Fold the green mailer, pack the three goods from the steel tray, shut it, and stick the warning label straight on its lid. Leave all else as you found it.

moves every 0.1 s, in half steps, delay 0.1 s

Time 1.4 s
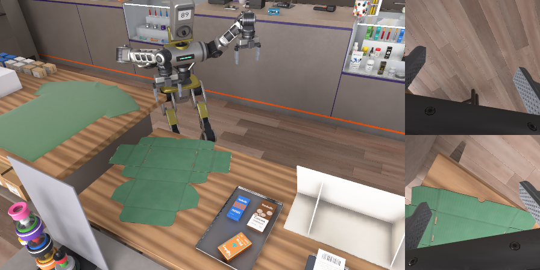C536 R451684577500600500595500532110e394640620 L556659625500600500595500533110e563621695

hold
R500496500 L500496500
R500488500e500488500 L500488500e500488500
R500476500e500474500 L500476500e500474500
R500464500e500464500 L500464500e500464500
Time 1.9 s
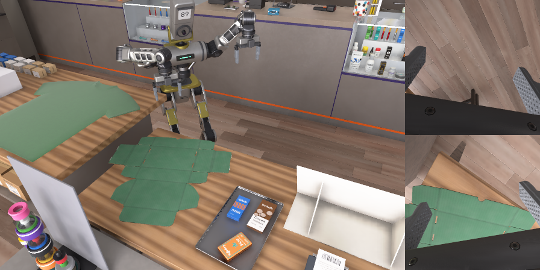C536 R451681577500600500595500532110e394637620 L556656625500600500595500533110e563619695

R500454500e502458501 L500454500e498460499
R500450500e502456501 L500450500e498458499
R500454500e500458500 L500454500e498458499
R500458500e500460500 L500458500e500458500
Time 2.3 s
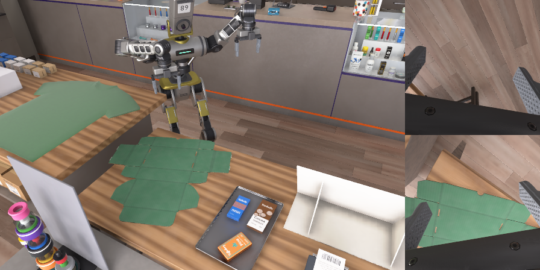C536 R451670577500600500595500533110e395628620 L556646625500600500595500533110e563610694

R500460500e500460500 L500460500e500458500
R500460500e500458500 L500460500e500460500
R500460500e500458500 L500460500e500460500
R500458500e500460500 L500458500e500460500
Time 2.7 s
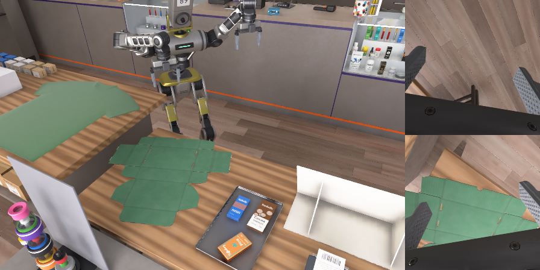C536 R451661577500600500595500532110e395619620 L556637625500600500595500533110e563601694

R500462500e500462500 L500462500e500460500
R500464500e500462500 L500462500e500460500
R500460500e500460500 L500460500e500460500
R500460500e500460500 L500460500e502460501
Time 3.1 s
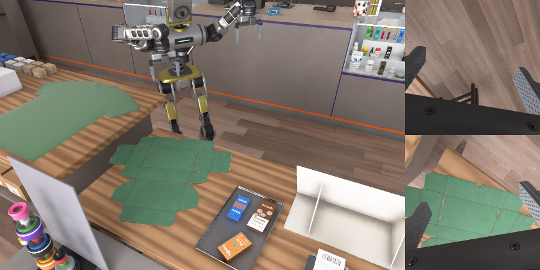C536 R451653577500600500595500532110e395610620 L556628625500600500595500533110e563592694

R500460500e500460500 L500462500e502460501
R500462500e500460500 L500462500e500460500
R500464500e498460499 L500462500e500460500
R500470500e496462499 L500468500e504460501
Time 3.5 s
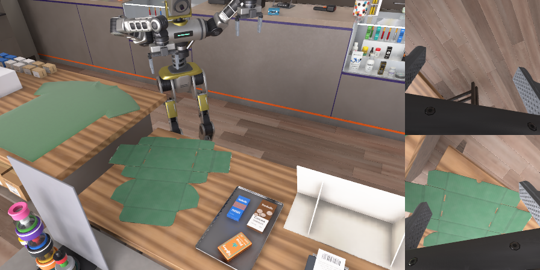C536 R451644577500600500595500533110e395601620 L556620625500600500595500533110e563583694

R500482500e496474499 L500482500e504472501
R500494500
hold
L500498500
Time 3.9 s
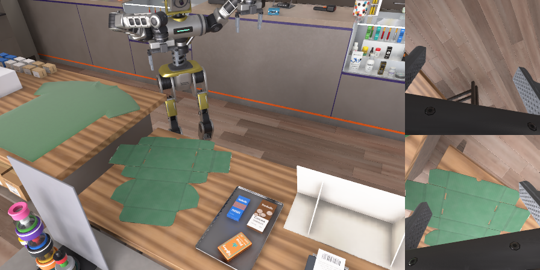C536 R451642577500600500595500532110e394598620 L556618625500600500595500533110e564580695

R500496500
hold
B500500502
B500500511
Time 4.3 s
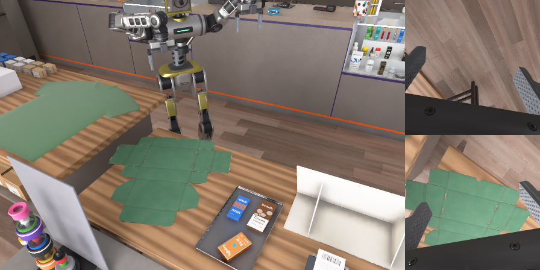C536 R451642577500600500595500533110e394598620 L556617625500600500595500533110e564580695

B500500527
R504500501 L504500501 B500500544
B500500556
L503500503 B500500564
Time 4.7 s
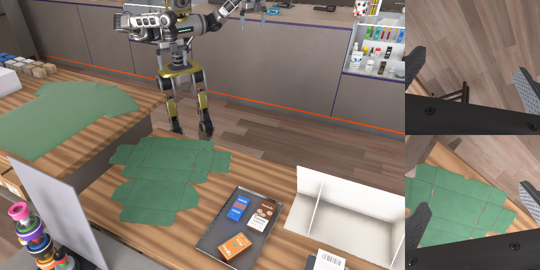C536 R468642577500600500590500544110e406598613 L566617637500600500590500544110e565580707

B500500567
R500498500 B500500565
B500500558
B500500548
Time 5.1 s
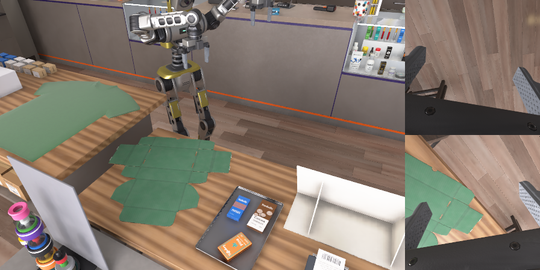C536 R495642581500600500580500560110e427598604 L579617660500600500580500560110e565580728

B500500533
L499500497 B500500516
R496500499 L498500495 B502500504
B508500499
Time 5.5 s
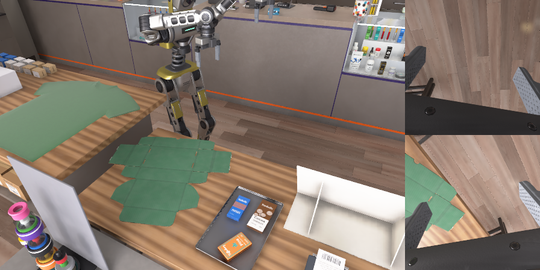C536 R503642584500600500576500565110e434598602 L583617667500600500576500565110e564580735

R499502497 B516500499
B524500500
B532500501
B539500501
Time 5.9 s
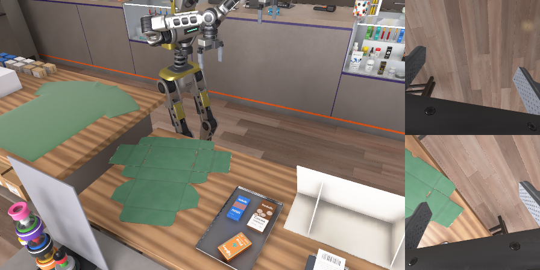C536 R509642576500600500576500565110e440598595 L589617660500600500576500565110e570580727

B544500500
B550500500
B555500500
B560500501
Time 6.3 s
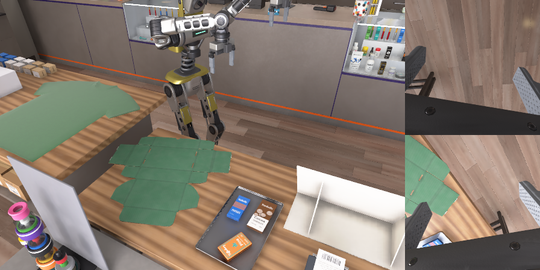C536 R523642560500600500576500565110e454598579 L603617643500600500576500565110e584580711

B564500501
B567500500
B569500500
B570500500
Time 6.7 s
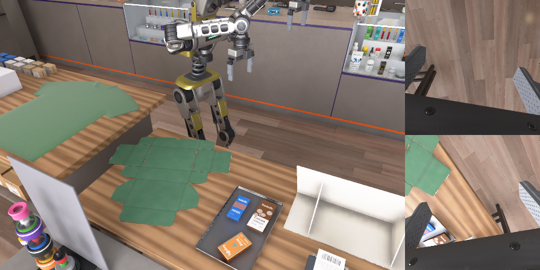C536 R542642538500600500576500565110e473598557 L622617621500600500576500565110e603580689

B571500501
B571500501
B570500500
B568500500
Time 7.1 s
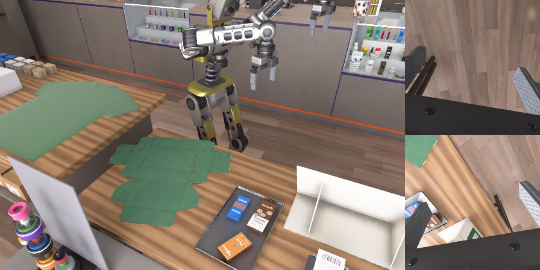C536 R563642514500600500576500565110e494598533 L642617598500600500576500565110e623580665

B565500500
B562500500
B558500500
B553500501
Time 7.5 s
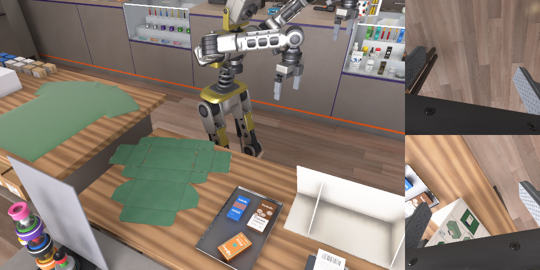C536 R581642494500600500576500565110e512598512 L660617577500600500576500565110e641580645

B547500501
B541500500
B535500500
B528500500
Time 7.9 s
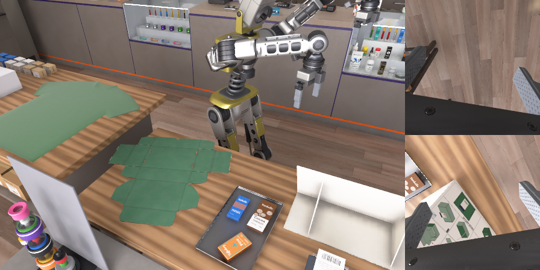C536 R593642480500600500576500566110e524598498 L672617563500600500576500566110e653580631

B521500500
B513500500
B506500500
B501500497
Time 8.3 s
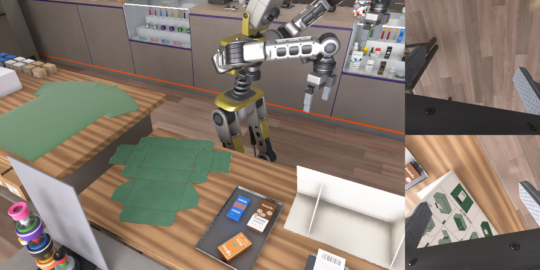C536 R597642475500600500576500566110e528598493 L677617558500600500576500566110e657580626

B499500490
B500500481
B500500472
R499500497 L499500497 B500500464
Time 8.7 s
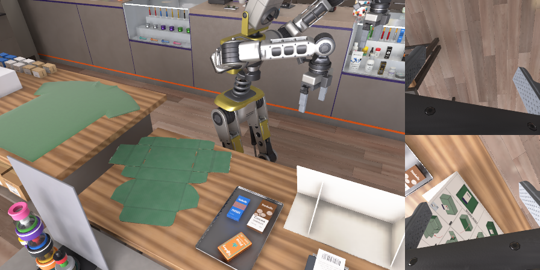C536 R590642473500600500579500561110e522598495 L674617552500600500579500561110e658580621

B500500457
B501500450
R498500499 B501500444
L501500498 B500500438
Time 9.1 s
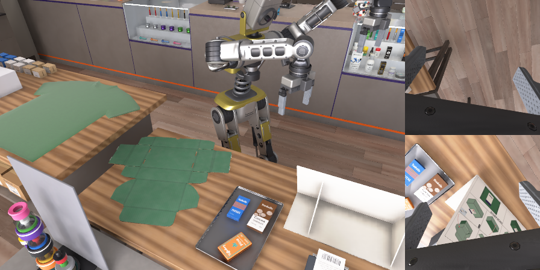C536 R570642469500600500587500549110e506598501 L664617535500600500587500549110e659580605

B500500433
L498500499 B500500428
B500500425
B500500422
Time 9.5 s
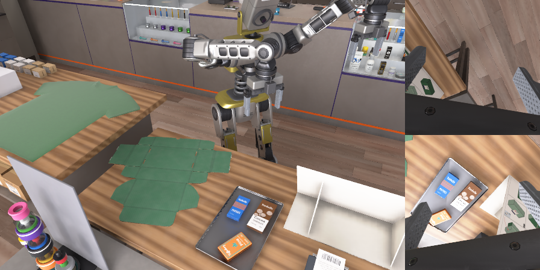C536 R540642468500600500596500529110e485598514 L647617512500600500596500529110e656580582

B500500420
B500500418
B500500417
B500500418
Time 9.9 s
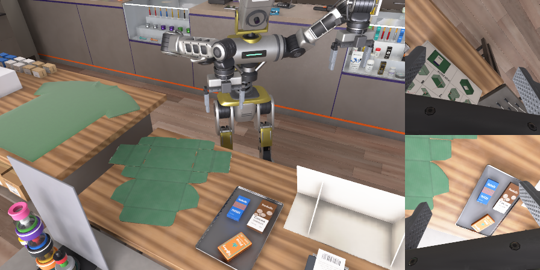C536 R507642476500600500600500505110e464598533 L621617492500600500600500505110e647580557

B500500420
R499500502 B500500422
B500500424
R500500500 B500500428
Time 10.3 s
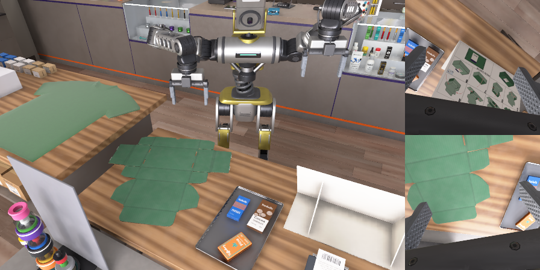C536 R477642491500600500598500481110e449598557 L592617480500600500598500481110e633580536

B500500433
B500500438
B500500444
B500500451
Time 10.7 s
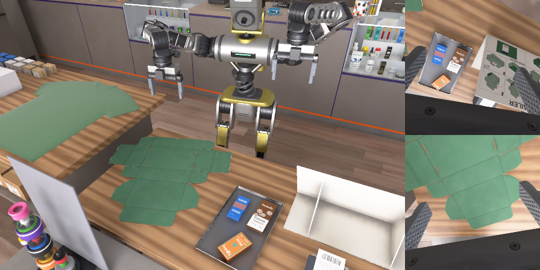C536 R456642508500600500593500463110e442598578 L567617475500600500593500463110e618580523

L502500501 B500500458
R503500499 B500500465
B500500472
R501500498 B500500480
